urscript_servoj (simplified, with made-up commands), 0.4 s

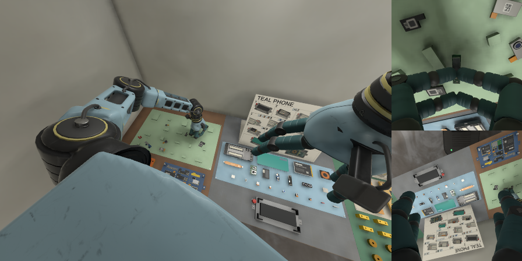R joints 121 31 -79 121 127 -98 5, 280 -54 488, 0 0 -100, 0 100 0, 112, tips 19 -66 131, 19 66 131, -19 66 131, -19 -66 131. L joints 61 49 -100 77 -93 50 22, 462 276 19, -1 -17 -98, 100 -8 1, 0, tips 19 7 109, 19 -8 109, -19 -6 108, -19 6 108. Torso joints 883. Base. Camera 110 43 717, 43 32 -84, 60 -80 0
right: servoj([2.1034, 0.5476, -1.3742, 2.1172, 2.2122, -1.7117, 0.0919])
right: rq_move(0)
right: set_thumb([0.019, -0.066, 0.131])
right: set_index([0.019, 0.066, 0.131])
right: set_middle([-0.019, 0.066, 0.131])
right: set_ring([-0.019, -0.066, 0.131])
left: servoj([1.0599, 0.8637, -1.7412, 1.3438, -1.6182, 0.8774, 0.3868])
left: rq_move(255)
left: set_thumb([0.019, 0.007, 0.109])
left: set_index([0.019, -0.008, 0.109])
left: set_middle([-0.019, -0.006, 0.108])
left: set_ring([-0.019, 0.006, 0.108])
set_torso([0.883])
set_base([0.000, 0.000, 0.0000])

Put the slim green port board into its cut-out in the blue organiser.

right: servoj([2.1029, 0.5478, -1.3746, 2.1176, 2.2113, -1.7114, 0.0918])
left: servoj([1.1108, 0.8764, -1.8406, 1.5524, -1.6966, 0.9849, -0.1672])
left: set_thumb([0.019, 0.003, 0.106])
left: set_index([0.019, -0.001, 0.103])
left: set_middle([-0.019, -0.001, 0.105])
left: set_ring([-0.019, 0.001, 0.104])
